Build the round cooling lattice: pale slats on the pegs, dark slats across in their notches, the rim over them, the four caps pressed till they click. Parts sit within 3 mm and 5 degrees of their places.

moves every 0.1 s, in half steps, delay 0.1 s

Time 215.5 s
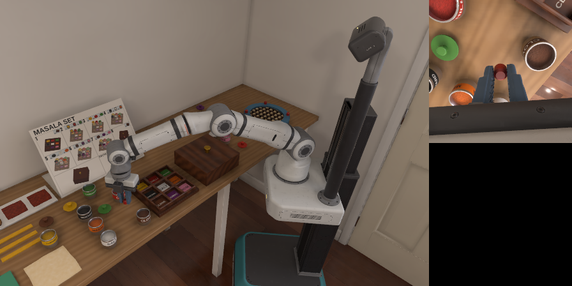C536 R426725468500600500598500481017e515641499

R601486583
R602496584
R605500585502498499500
R605502585
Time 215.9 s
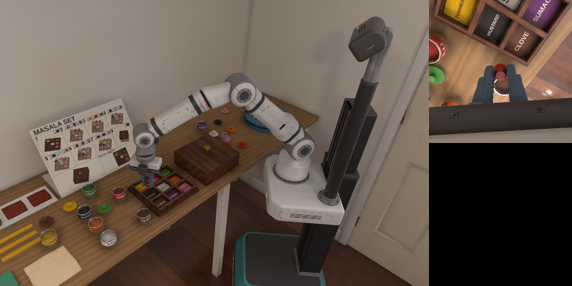C536 R447722485500600500598500482017e531620508

R602502584500498500500
R602502584
R602500584501498497500
R602500584501496497500
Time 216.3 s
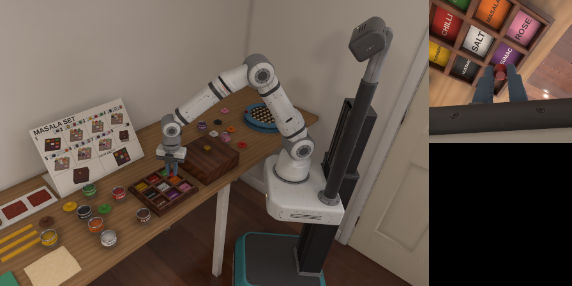C536 R468722503499600499599501483017e547608517

R600502585
R600502585502498499500
R600502585502498499500
R599500588
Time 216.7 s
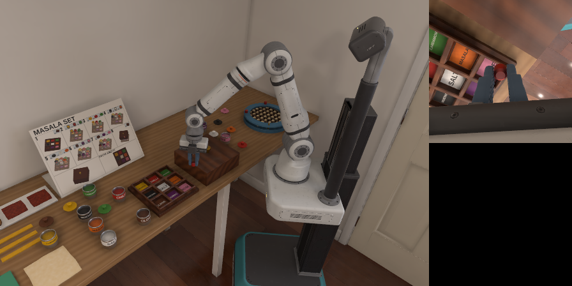C536 R489722521499600500599501486017e562601524

R595500589502496499500
R594502592
R593502593502498499500
R589500594502498499500
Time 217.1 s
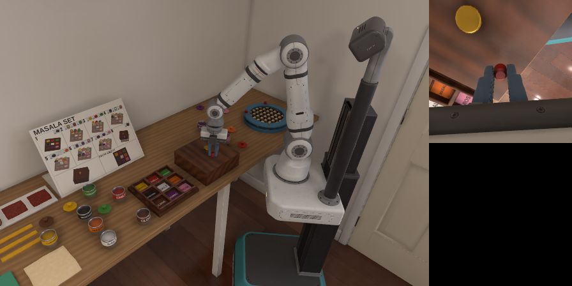C536 R510723539499600500599501488017e577597529

R588500597502496499500
R587500600
R583500601502498499500
R581500602502498499500
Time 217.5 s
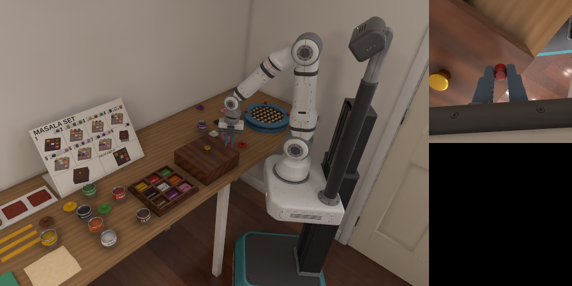C536 R528723559499600499599501490017e587596530

R581500602
R582500604501498497500
R581500607503496497500
R581500607
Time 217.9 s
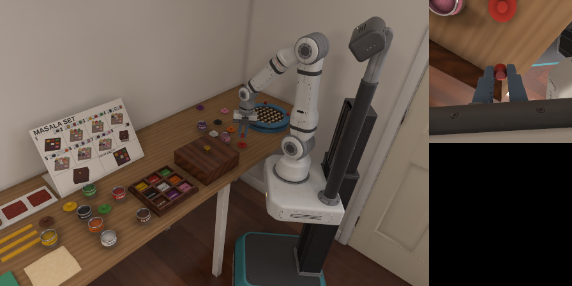C536 R546723580499600499600501491017e589596533

R581500607502498499500
R583500606502498499500
R583500606
R581500607
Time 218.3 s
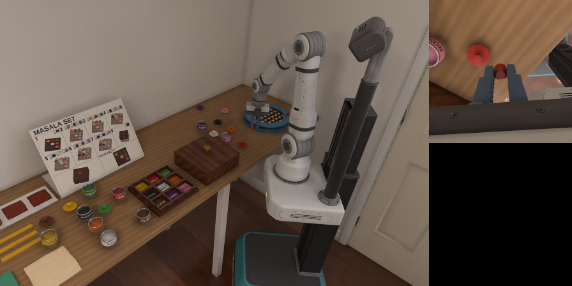C536 R563723601498600499600501493017e589597543

R581508607501498497500
R579516603
R565528585
R548538564
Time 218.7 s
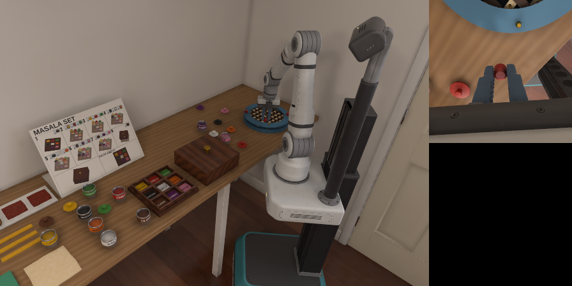C536 R580725622499600499600501494017e591601558

R528538540
R513530520
hold
R501504502
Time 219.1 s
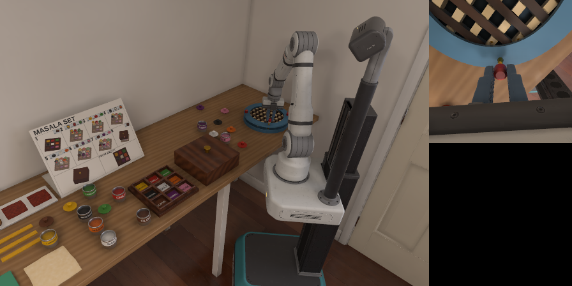C536 R585733629499600499600500494017e591604566

hold
hold
R498508501500498500500
R496514502
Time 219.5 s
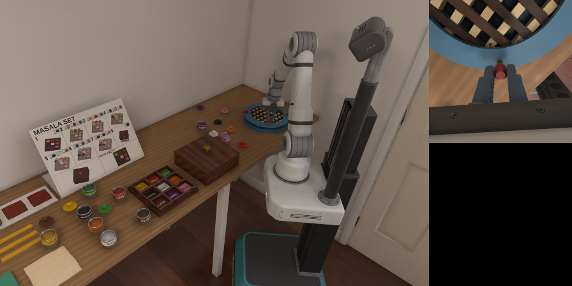C536 R585733629500600500600500494017e591604566

R497518503
R499518503
R500518500502500499500
R500516500
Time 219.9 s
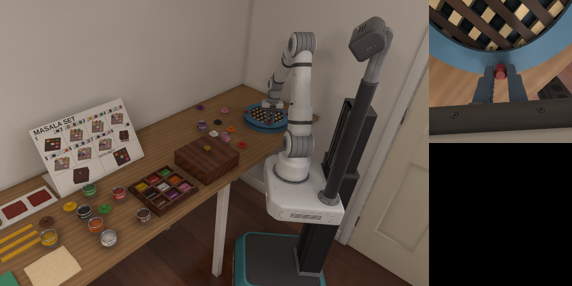C536 R585737629500600500600500495017e591606569

R500516500
R500514500
hold
R500514500
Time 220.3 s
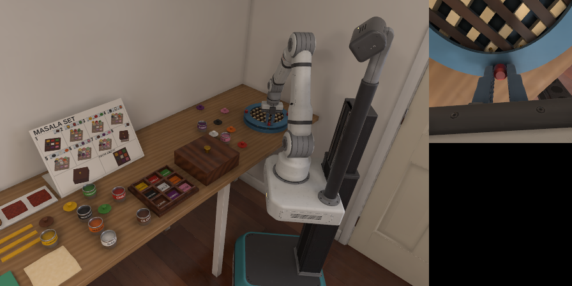C536 R585738629500600501600500495017e590606570

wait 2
R500506500
R500498500
R500496500
hold
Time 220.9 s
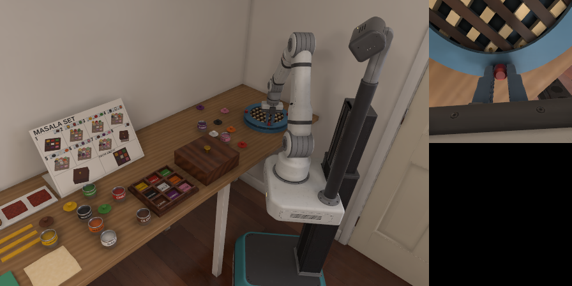C536 R585738629500600500600500495017e591606570

hold
R500496500500500500510
R500496500500500500509
hold
hold
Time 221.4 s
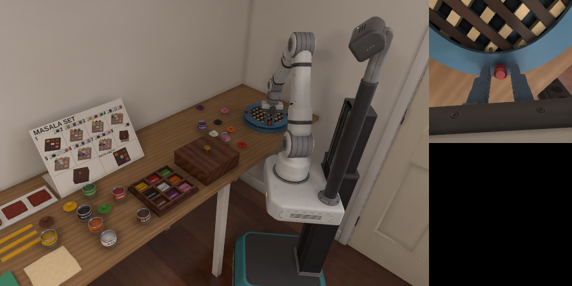C536 R585737629500600500600500495026e591606569

hold
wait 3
R500484500
R500464500500500500514
R500430496
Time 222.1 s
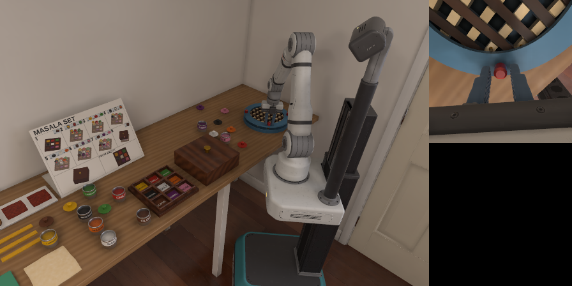C536 R585735629500600500600500495026e591604567

R501406493500500500529
R501402487
R502414480498500501516
R501438482
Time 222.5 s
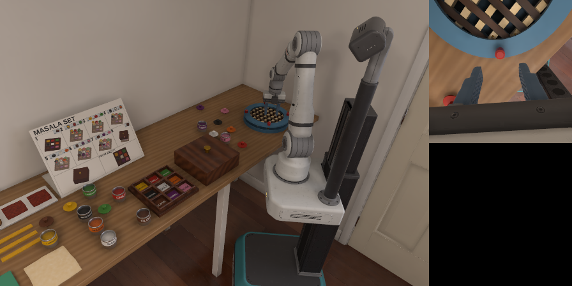C536 R585717627500600501600500495058e592599552

R501462487
R499484494
hold
hold
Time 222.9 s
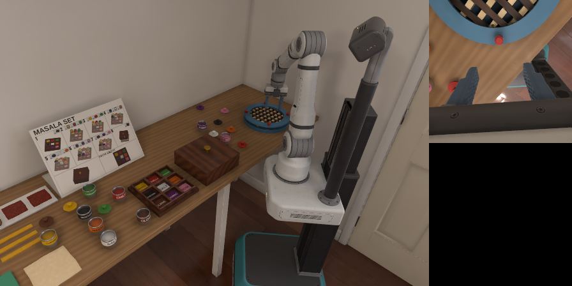C536 R585710625500600500600500495060e593598547

hold
hold
hold
hold
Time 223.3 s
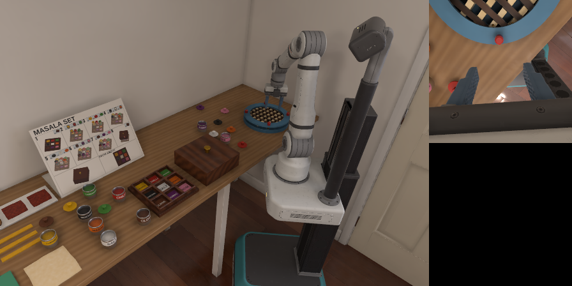C536 R585710625500600500600500495060e593598547

hold
hold
hold
hold
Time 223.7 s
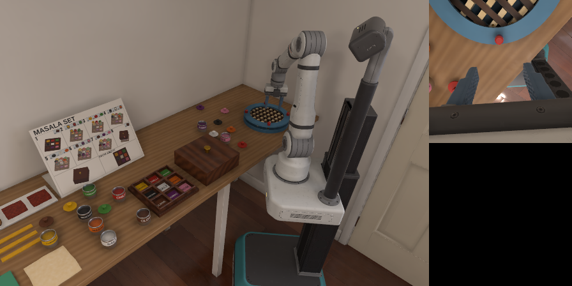C536 R585710625500600500600500495060e593598547

done
